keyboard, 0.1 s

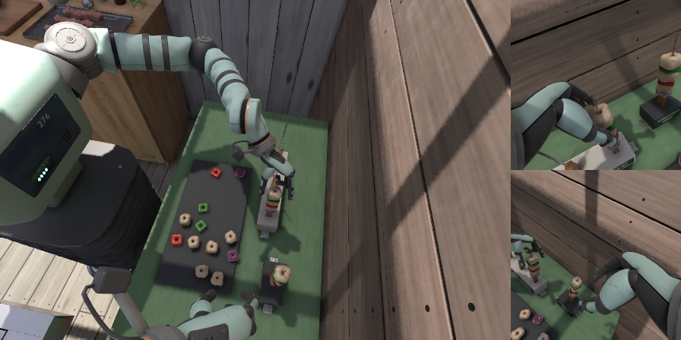R -16 378 22, -1 91 42, 100 0 1, 19, tips 13 17 104, 13 62 105, 5 36 62. L 81 551 259, -9 89 -45, -98 0 18, 39, tips 13 -6 106, 12 -77 107, 5 -37 57. Base. Camera 751, 5 86 51, 100 -6 0

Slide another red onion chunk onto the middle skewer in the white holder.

L> z19
